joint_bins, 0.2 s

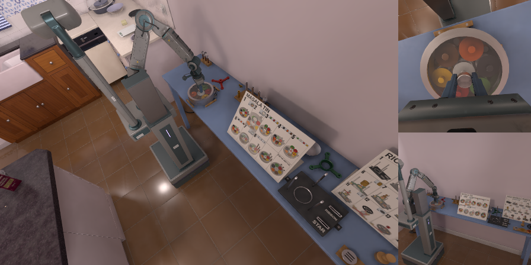R joints 78 32 -40 126 37 35 -44, -85 -372 75, 0 0 -100, 98 -18 0, 31. Torso joints 532. Base. Camera -1002 56 993, 54 -19 -82, -55 -82 -18

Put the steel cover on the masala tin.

131 134 131 128 136 125 121 45 128 128 128 128
